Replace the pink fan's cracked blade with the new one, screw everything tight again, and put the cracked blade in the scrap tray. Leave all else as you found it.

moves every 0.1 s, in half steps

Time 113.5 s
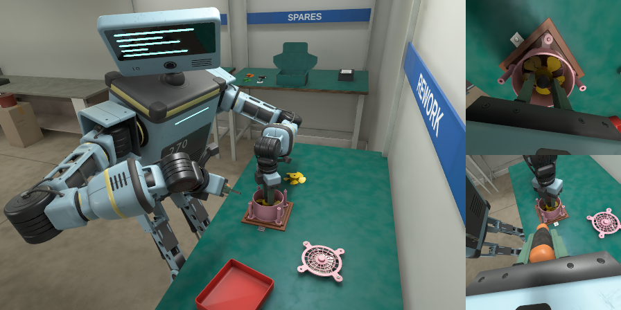C529 R483623429538567564586500449030e389599378 L521671472500600500521500402034e549628543

L501500502502612499500
L501500502502618499500
L500500500500618500500
L500500500500616500500
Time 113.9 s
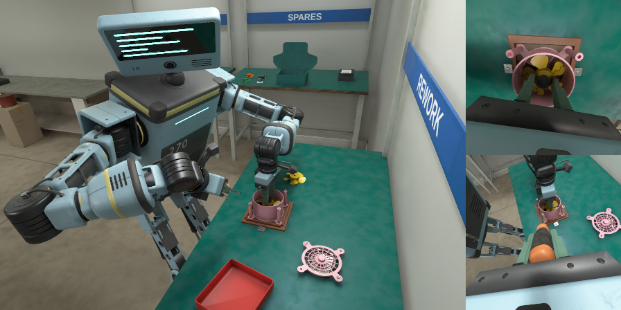C529 R483623429538567564586500449030e389598378 L521671472500600500439500421034e551623543

L500500500500616500500
L500500500500618500500
L500500500501618502500
L498500501502618501500
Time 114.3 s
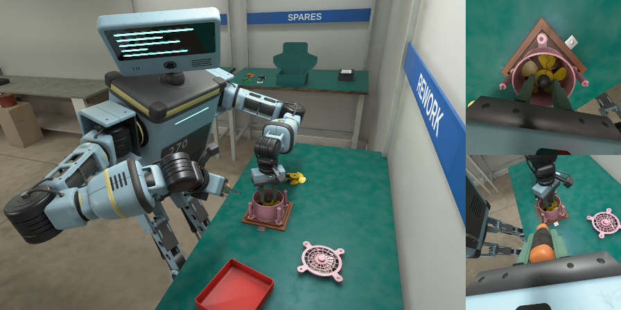C529 R483623429538567564586500449030e389598378 L521671472500600500400500495034e552619543

L500500500500616500500
L500500500500616500500e506476498
L500500500500618500500
L500500500500618500500
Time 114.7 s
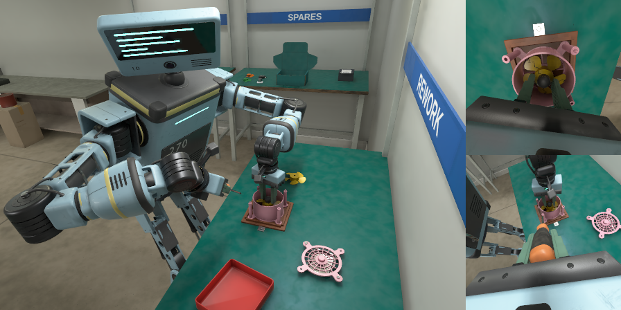C529 R483623429538567564586500449030e389598378 L521671472500600500432500573034e553614542

L500502500500616500500
L500500500500616500500
L500500500502618499500
L500500500502618499500
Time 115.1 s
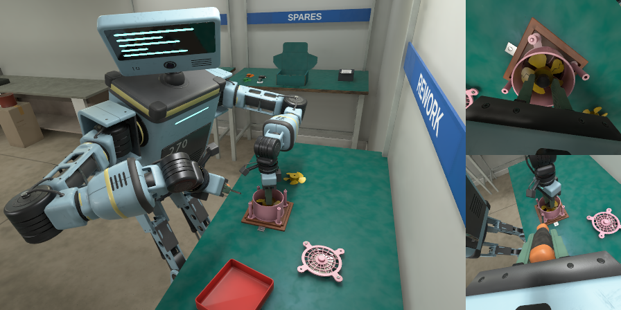C529 R483623429538567564586500449030e389598378 L521671472501600500511500599034e554611542

L500500500501616502500
L500500500501616502500
L501500502500618500500e503480497
L500500500500618500500
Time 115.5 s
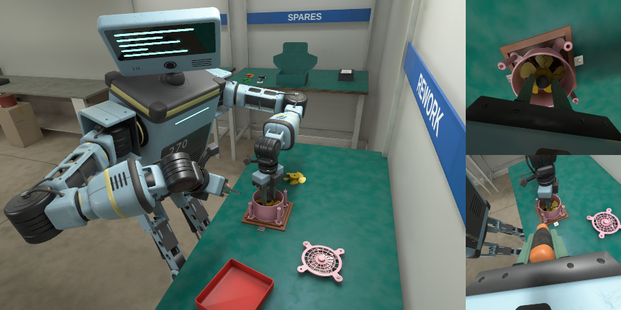C529 R483623429538567564586500449030e389599378 L521671472500600500583500556034e555608541

L500498500500618500500
L500500500500610500466
L500500500500570500500
hold
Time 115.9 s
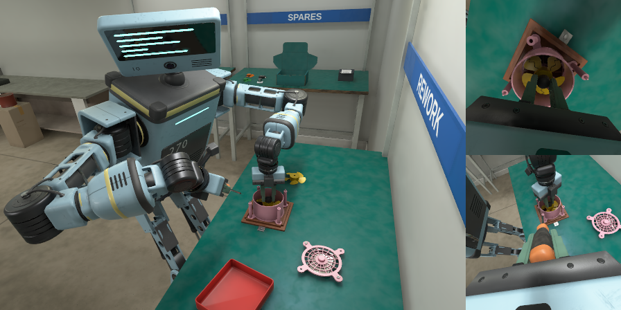C529 R483623429538567564586500449030e389599378 L521671472500600500600500496024e555605541

hold
L500502500502492499500
L500504500500452500500
L500508500500408500500
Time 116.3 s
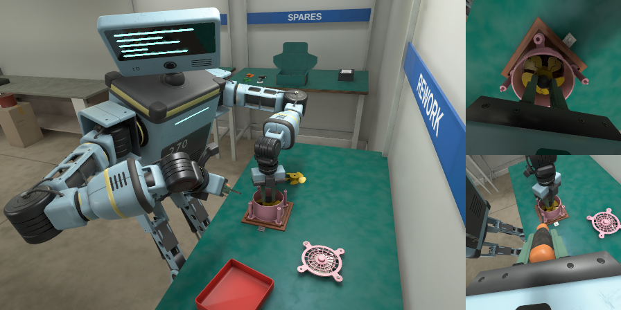C529 R483623429538567564586500449030e389599378 L521671472500600500598500519024e555606541

L500508500500386500500
L500508500500382500500e499514502
L500508500500382500500e499512502
L500508500500380500500
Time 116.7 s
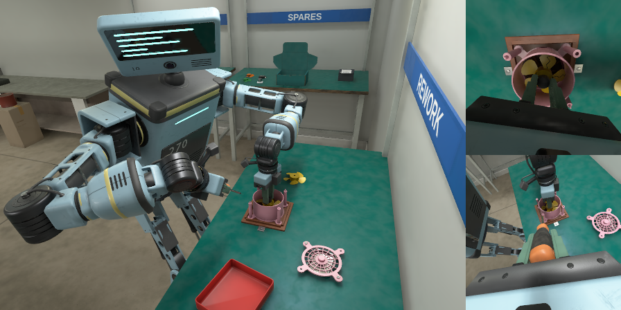C529 R483623429538567564586500449030e389599378 L521671472500600500550500587024e554608541

L501508502500380500500
L501508502498382501500
L501508502500382500500
L501508502500382500500
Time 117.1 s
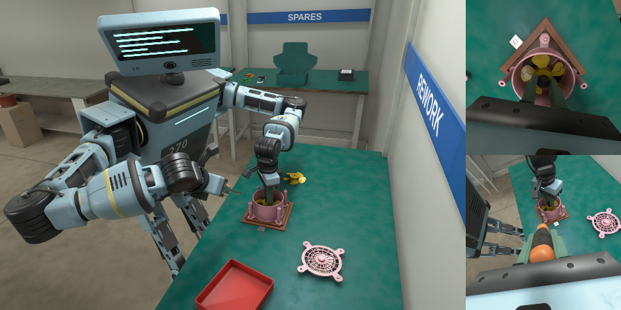C529 R483623429538567564586500449030e389599378 L521671472500600500467500594024e554612542

L501508502500380500500
L501508502500380500500
L501508502500380500500
L501508502500380500500e496516501
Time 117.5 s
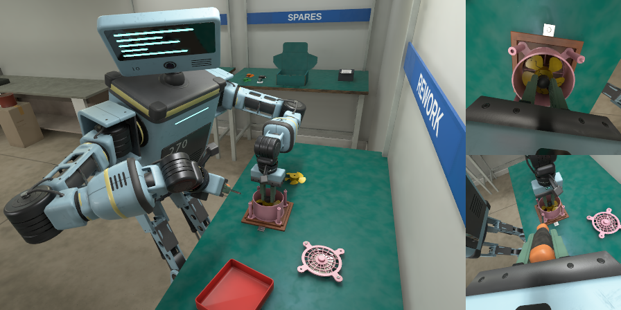C529 R483623429538567564586500449030e389599378 L521671472500600499406500535024e553616543

L501508502500380500500
L501508502502382499500
L501508502502382499500
L501506502500380500500
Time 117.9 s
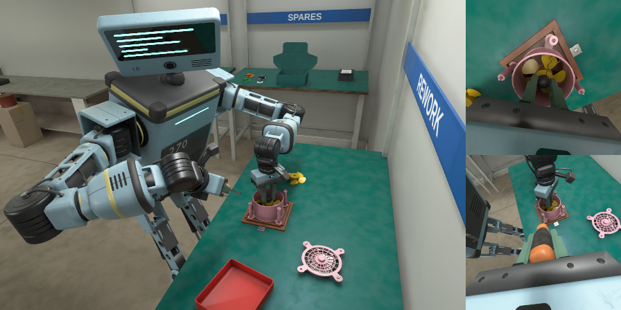C529 R483623429538567564586500449030e389599378 L521671472500600500413500452024e552620543

L501506502500380500500
L501506502500382500500
L500506500500382500500
L500506500500380500500
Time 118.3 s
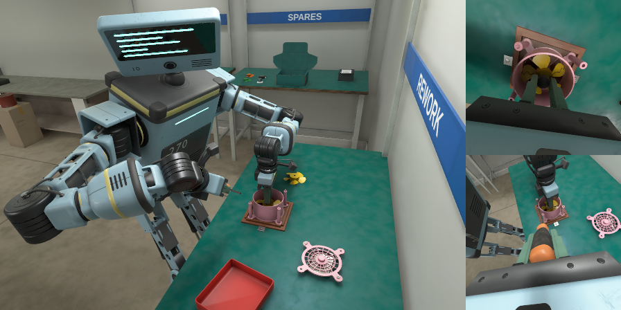C529 R483623429538567564586500449030e389599378 L521671472500600500480500402024e550625543

L500506500500380500500
L500506500500388500500
L500506500500428500500e495514504
hold
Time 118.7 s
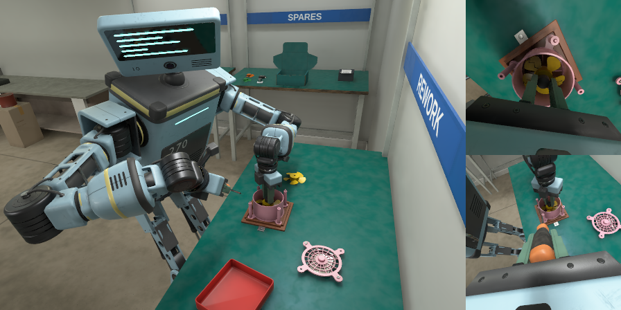C529 R483623429538567564586500449030e389599378 L521671472501600500542500409024e548630543

hold
hold
L500502500
L500500500500506500510
L500498500500546500500
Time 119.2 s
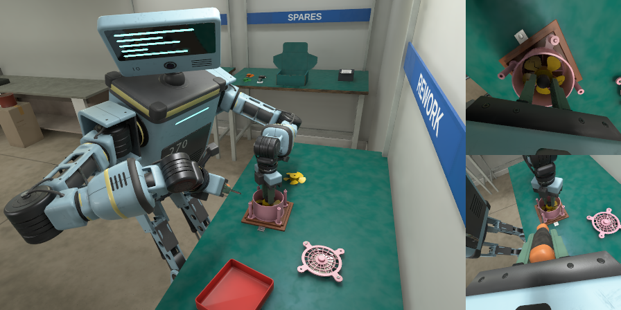C529 R483623429538567564586500449030e389599378 L521671472500600500538500407034e548629543

L500498500500592500500
L500500500501614502500
L500500500501616502500
L500500500500616500500
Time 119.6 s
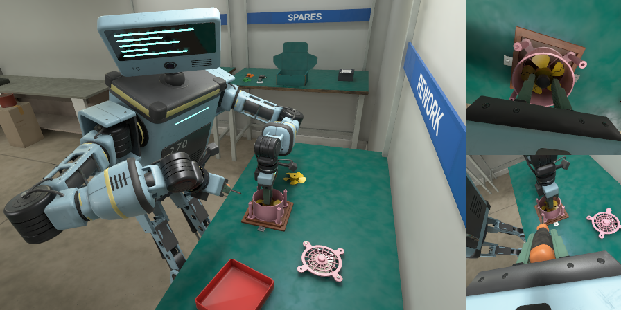C529 R483623429538567564586500449030e389599378 L521671472500600500458500409034e550625543

L501500502500618500500
L500500500500618500500
L500500500500618500500
L500502500500618500500
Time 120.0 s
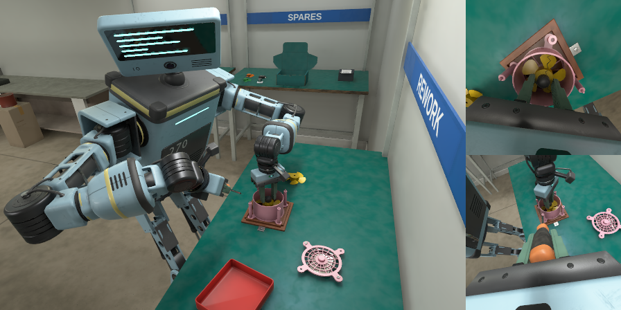C529 R483623429538567564586500449030e389599378 L521671472500600500403500474034e552620543

L500500500500616500500
L500500500500616500500
L500500500502618499500e505474496
L500500500502618499500
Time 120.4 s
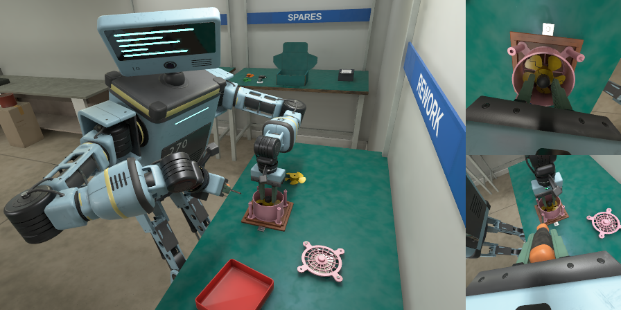C529 R483623429538567564586500449030e389599378 L521671472501600500418501557034e553616542

L500500500500616500500
L498502501501616502500
L500500500501618502500
L500500500500618500500
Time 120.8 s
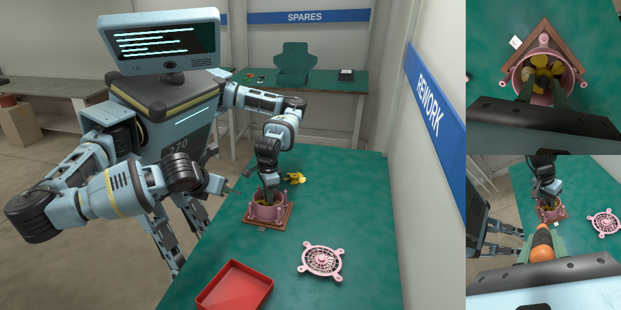C529 R483623429538567564586500449030e389598378 L521671472500600500490500599034e554612542

L501500502500618500500
L500500500502616499500
L500500500502616499500
L500498500500618500500
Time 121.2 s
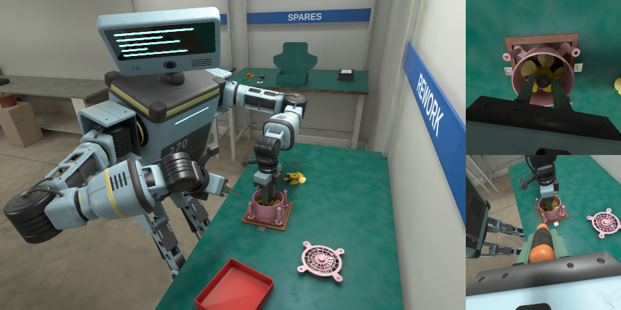C529 R483623429538567564586500449030e389598378 L521671472500600500569500572034e554609541

L500500500500618500500
L500500500500618500500e503480495
L500500500502610499466
L500500500502568499500
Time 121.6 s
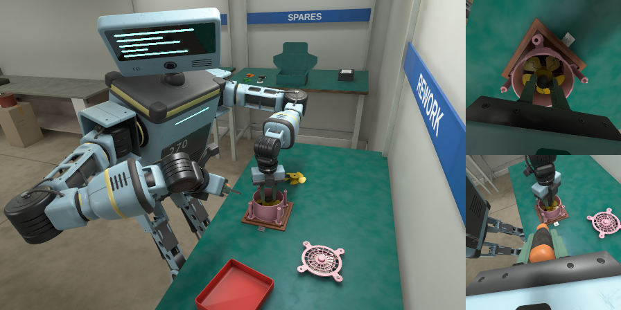C529 R483623429538567564586500449030e389599378 L521671472501600500600499500024e555605541

L500500500500526500500
L500500500
L500500500500492500500
L500504500500450500500
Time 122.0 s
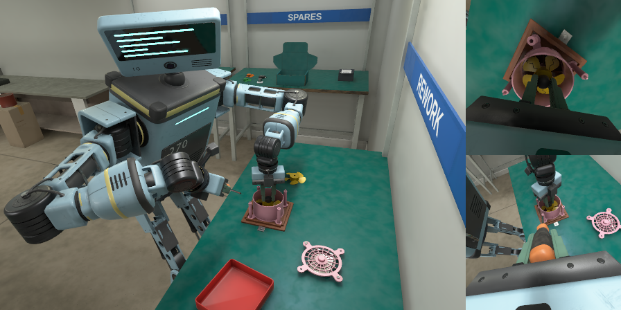C529 R483623429538567564586500449030e389599378 L521671472500600500600500502024e555605541

L500506500500408500500
L500508500500386500500
L500508500498382501500
L500508500498382501500
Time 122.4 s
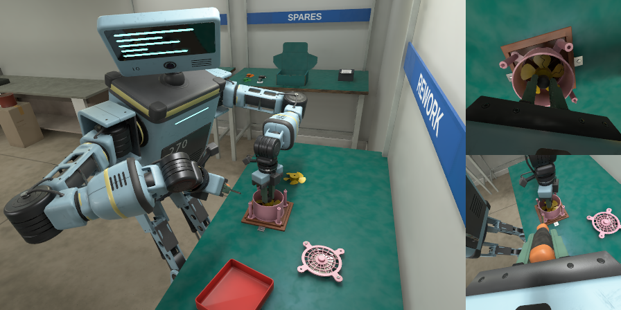C529 R483623429538567564586500449030e389599378 L521671472500600500567500574024e555608541

L502508499500382500500
L502508499500380500500e497514503
L502508501499380498500e497512505
L502508501498380499500
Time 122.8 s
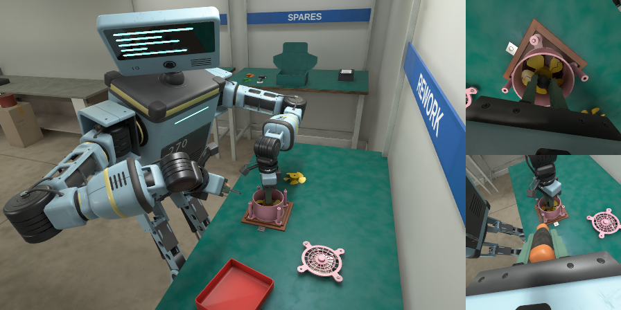C529 R483623429538567564586500449030e388598378 L521671472500600500487500599024e554611542

L502508501500382500500
L502508501500382500500
L502508501500380500500
L502508501499380498500
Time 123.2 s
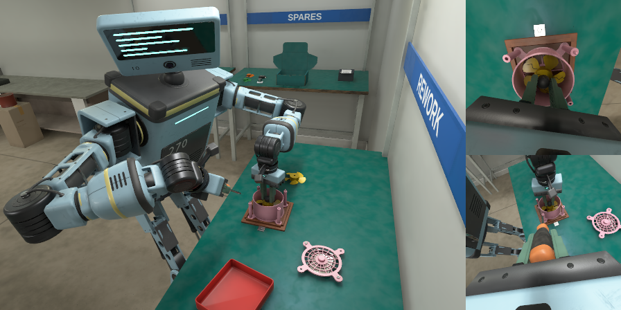C529 R483623429538567564586500449030e389598378 L521671472499600500416500554024e553615542

L502508501500382500500
L501508502502382499500
L501508502502380499500e496518501
L501508502500380500500
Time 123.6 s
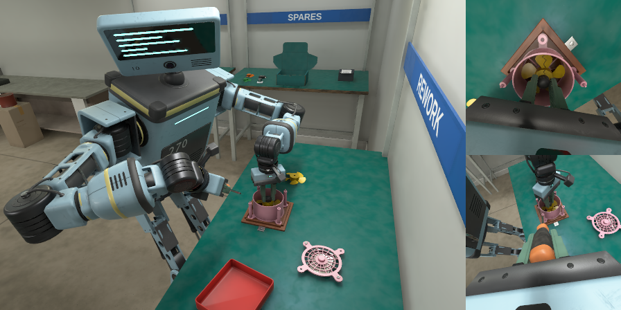C529 R483623429538567564586500449030e389598378 L521671472500600500404500471024e552619543

L501508502500382500500
L501508502500382500500
L501508502502382499500
L499508502500382500500
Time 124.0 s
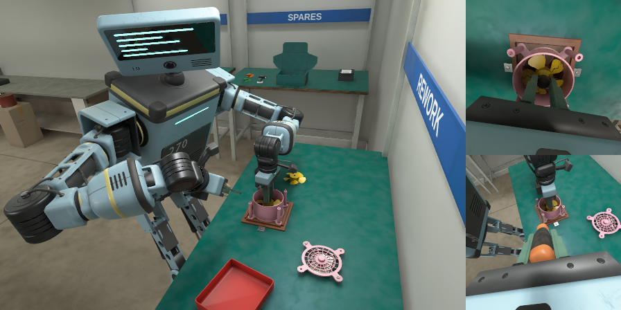C529 R483623429538567564586500449030e389598378 L521671472500600500460500409024e551624543

L498508501500382500500
L501506502500380500500
L501506502501388502500e490522501
L500500500501430502500
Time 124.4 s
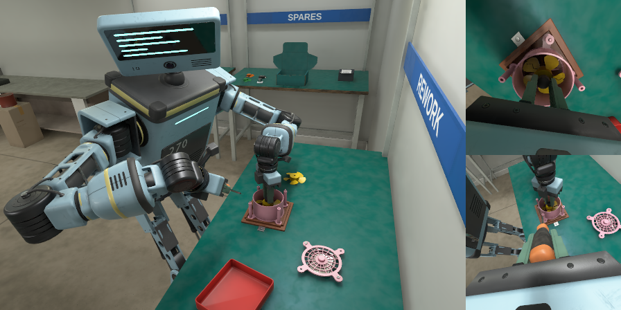C529 R483623429538567564586500449030e389598378 L521671472500600500538500408024e548629543

L500492500500474500500e505488496
L500482500500494500500e511476496
L501478502e511472496
L500486500
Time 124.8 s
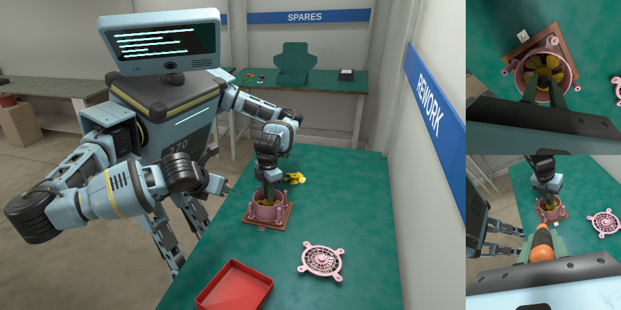C529 R483623429538567564586500449030e389599378 L521667472500600500543500410024e550626543

hold
L500500500
hold
L500496500
L500482500e508476498
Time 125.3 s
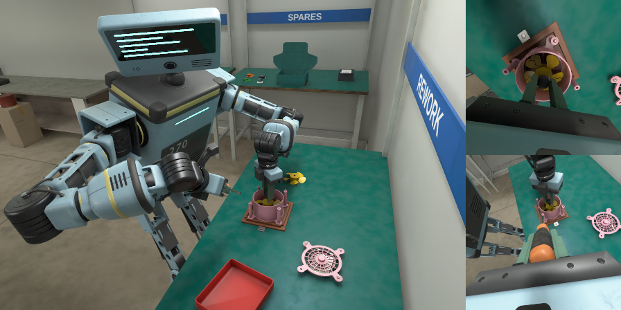C529 R483623429538567564586500449030e389599378 L521666472500600500543500410024e550625543

L502466506500506500500e515456502
L512464540500536500500e522458537
L524474578502570499500e523470577
L530484598502586499500e520476600
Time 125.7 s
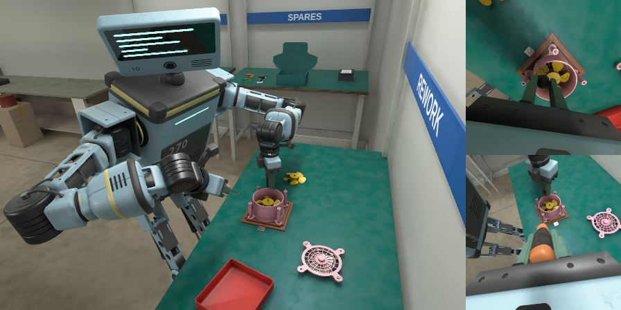C529 R483623429538567564586500449030e389599378 L525660483501600500510500401024e555617550

L532490599501590502500e512476607
L530500598501590502500
L529506596502588499500
L528518592502588499500
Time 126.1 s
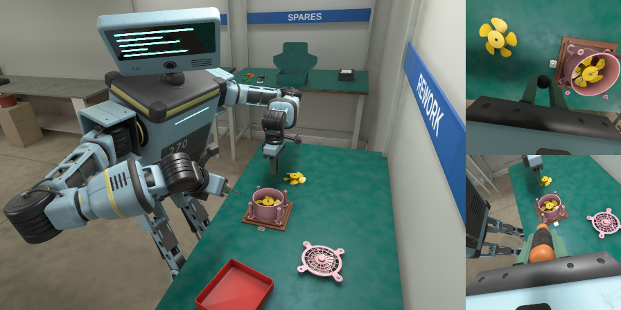C529 R483623429538567564586500449030e389598378 L531660504500600500447500415024e556613574

L527532582502584499500
L519560555501554502500
L511582528
L504592513
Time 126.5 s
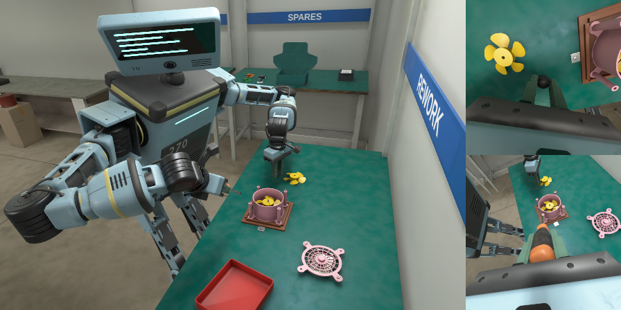C529 R483623429538567564586500449030e389598378 L535674514499600500423500436024e552615589

L502586508499500498500
L501564504
L500538500499500498516
L499516498
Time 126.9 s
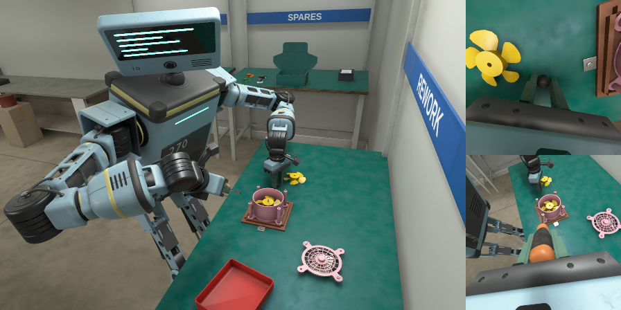C529 R483623429538567564586500449030e389598378 L535686515500600500423501436033e550620590

hold
L500500500
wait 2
L501462498498502501500
L500422494496504499500
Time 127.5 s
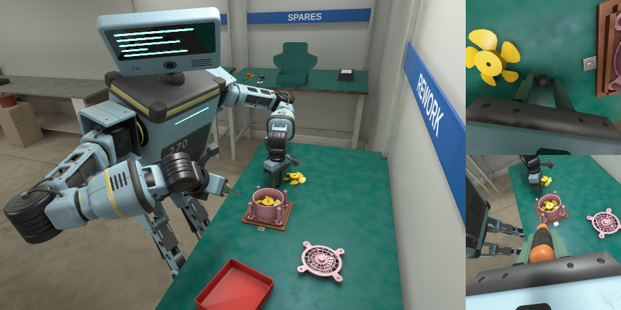C529 R483623429538567564586500449030e389599378 L535684515500600500423500436040e550620590

L498402488490506495500
L494404481487508491508
L488418455485512492500
L480440429484512490506
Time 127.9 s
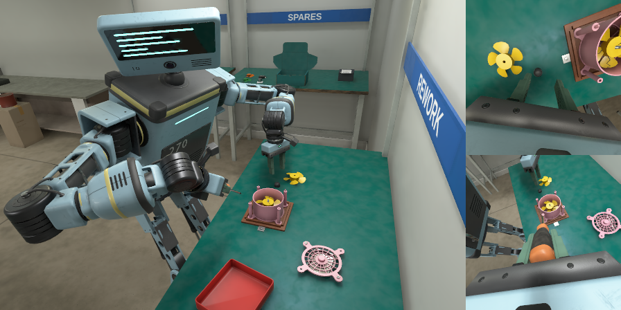C529 R483623429538567564586500449030e389598378 L534664510505599490419498441048e552613589

L474466410484512490500e522502416
L470486401486510490500e519508404
L468498397486510490500
L468504397484510490500
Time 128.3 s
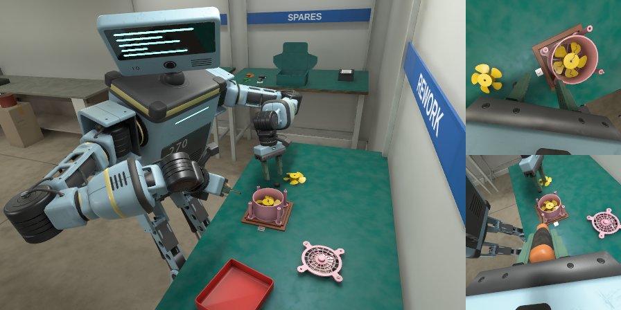C529 R483623429538567564586500449030e389598378 L528659489512597479414499448051e556615569

L469514399486510490500
L473516406487510491500
L482512443492506494500
L494506481495502497500
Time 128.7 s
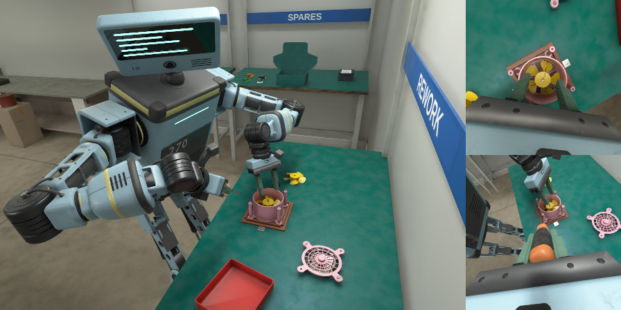C529 R483623428538567564586500449030e389598378 L522662471516594471411500454051e554620552

hold
hold
hold
hold
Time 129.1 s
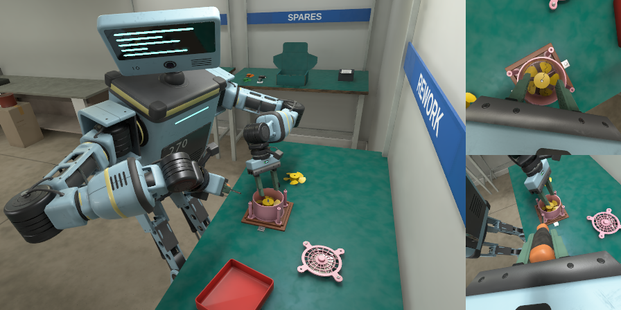C529 R483623429538567564586500449030e389598378 L522662471516594470411500454051e554620552

L499532498
L499562498
L498560501e494524506
L500536500
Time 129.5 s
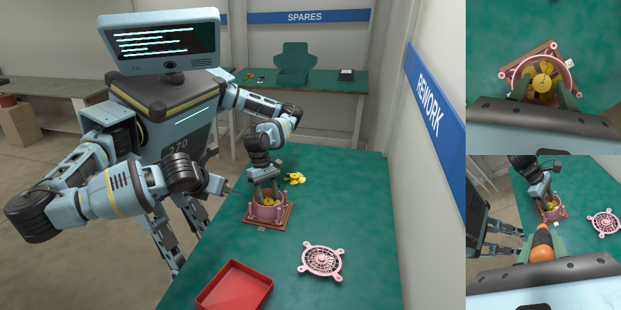C529 R483623429538567564586500449030e389598378 L522671471516594470411500454051e552624553

L500516500
hold
hold
L500500500500500500460
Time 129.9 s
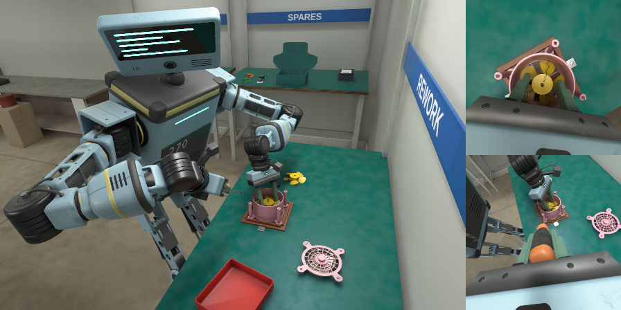C529 R483623429538567564586500449030e389598378 L522673471516594470411500454051e552625554

L500500500500500500460
L500500500500500500460
L500500500500500500490
L500500500500500500490
L500500500500500500490
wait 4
L500470500
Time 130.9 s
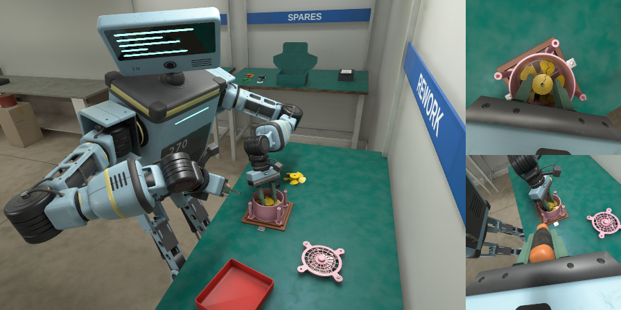C529 R483623429538567564586500449030e389598378 L522673471516594470411500454039e552625554

L500440500
L500428500
L505432496
L539448478
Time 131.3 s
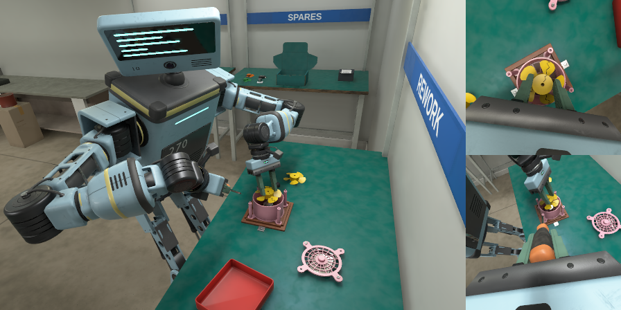C529 R483623429538567564586500449030e389598378 L522660470516594469411500454039e554619552

L576468456
L594484446
L598490445e503478482
L598496445
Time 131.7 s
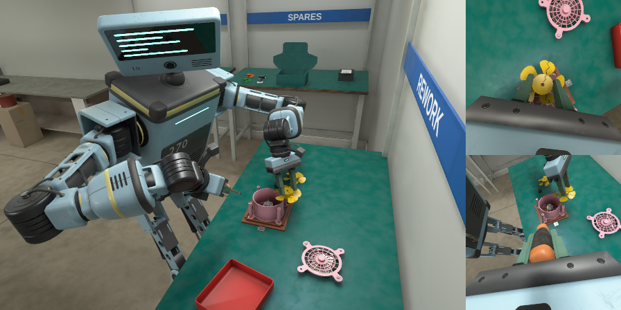C529 R483623429538567564586500449030e389599378 L540655460515594470411500454039e555614549

L596502444
L594516446
L589530450
L564558464
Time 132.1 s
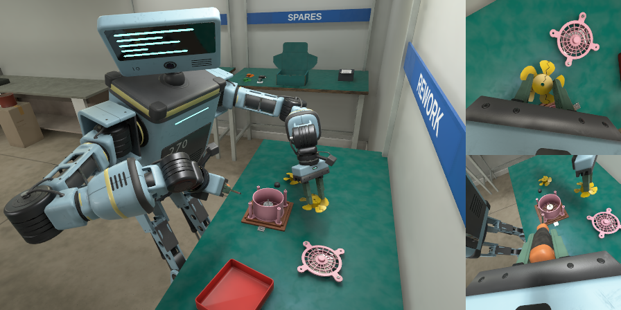C529 R483623429538567564586500449030e389599378 L561658448515594470411500454039e554613542

L537582478
L517596488
L506594494
L502572499
